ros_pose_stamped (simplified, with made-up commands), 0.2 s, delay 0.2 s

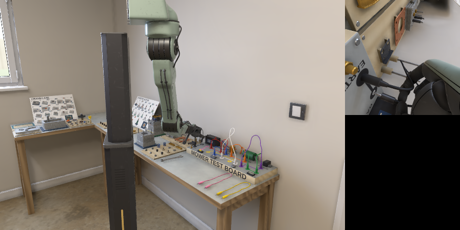R 453 585 93, 89 11 -45, -12 99 0, 0, tips 24 47 129, 28 63 131, 9 54 76, -14 52 67. Base. Camera -58 -1091 671, 16 96 -23, 99 -16 0
pose: {position: {x: 0.4532, y: 0.5851, z: 0.0927}, orientation: {x: -0.051, y: 0.849, z: 0.033, w: 0.525}}
gripper: {position: 0.0000}
thumb: {thumb_x: 0.0243, thumb_y: 0.0470, thumb_z: 0.1294}
index: {index_x: 0.0283, index_y: 0.0629, index_z: 0.1313}
middle: {middle_x: 0.0085, middle_y: 0.0543, middle_z: 0.0757}
ring: {ring_x: -0.0137, ring_y: 0.0516, ring_z: 0.0674}
base: {forward: 0.0000, left: 0.0000, turn_left: 0.000}

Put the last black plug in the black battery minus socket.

pose: {position: {x: 0.4530, y: 0.5848, z: 0.0844}, orientation: {x: -0.051, y: 0.849, z: 0.032, w: 0.526}}
thumb: {thumb_x: 0.0238, thumb_y: 0.0594, thumb_z: 0.1216}
index: {index_x: 0.0271, index_y: 0.0508, index_z: 0.1237}
middle: {middle_x: 0.0085, middle_y: 0.0542, middle_z: 0.0750}
ring: {ring_x: -0.0137, ring_y: 0.0515, ring_z: 0.0675}
